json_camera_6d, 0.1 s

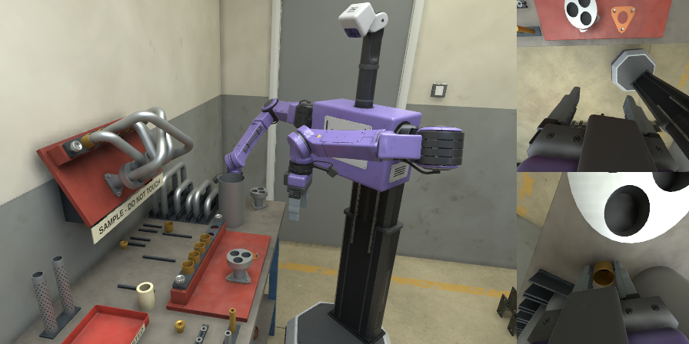R -106 145 1559, -2 93 36, 56 31 -77, 41. L 119 113 1022, -2 93 36, 38 -33 86, 81. Base. Camera 1523, 2 -93 -36
{"right": {"position": [-0.106, 0.145, 1.559], "rotation": [0.830, -0.184, 0.526, 0.557, 0.312, -0.770], "gripper": 0.041}, "left": {"position": [0.119, 0.113, 1.022], "rotation": [-0.923, -0.156, 0.351, 0.383, -0.330, 0.863], "gripper": 0.081}, "base": [0.000, 0.000, 0.000]}

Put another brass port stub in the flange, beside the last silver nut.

{"right": {"position": [-0.105, 0.145, 1.559], "rotation": [0.831, -0.183, 0.526, 0.557, 0.312, -0.770], "gripper": 0.000}, "left": {"position": [0.119, 0.113, 1.022], "rotation": [-0.923, -0.156, 0.351, 0.383, -0.330, 0.863], "gripper": 0.081}, "base": [0.000, 0.000, 0.000]}
